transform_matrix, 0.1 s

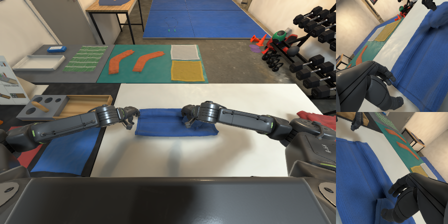R 425 -98 97, -1 -1 -100, 91 42 -1, 34, tips 12 16 104, 17 62 106, 3 63 105, -11 63 102, -24 65 92. L 426 179 84, 0 0 -100, -93 38 0, 35, tips 13 -15 104, 18 -63 106, 3 -63 105, -11 -63 102, -23 -65 92. Base. Head 0 57. Camera 123 0 621, 55 0 -84, 0 -100 0
right matrix: -0.417 0.909 -0.010 0.425 0.909 0.417 -0.009 -0.098 -0.004 -0.013 -1.000 0.097; gripper: 0.034; thumb: 0.012 0.016 0.104; index: 0.017 0.062 0.106; middle: 0.003 0.063 0.105; ring: -0.011 0.063 0.102; little: -0.024 0.065 0.092
left matrix: -0.377 -0.926 0.002 0.426 -0.926 0.377 -0.001 0.179 0.000 -0.002 -1.000 0.084; gripper: 0.035; thumb: 0.013 -0.015 0.104; index: 0.018 -0.063 0.106; middle: 0.003 -0.063 0.105; ring: -0.011 -0.063 0.102; little: -0.023 -0.065 0.092
base: 0.000 0.000 0.000
head: -0.001 0.990

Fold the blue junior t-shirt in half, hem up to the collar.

right matrix: -0.554 0.832 -0.002 0.443 0.832 0.554 -0.001 -0.070 0.000 -0.002 -1.000 0.099; gripper: 0.031; thumb: 0.013 0.020 0.104; index: 0.017 0.059 0.105; middle: 0.003 0.062 0.105; little: -0.023 0.065 0.092
left matrix: -0.479 -0.878 0.000 0.418 -0.878 0.479 -0.002 0.179 0.001 -0.001 -1.000 0.083; gripper: 0.034; thumb: 0.013 -0.016 0.105; middle: 0.003 -0.063 0.106; ring: -0.011 -0.062 0.102; little: -0.023 -0.064 0.092
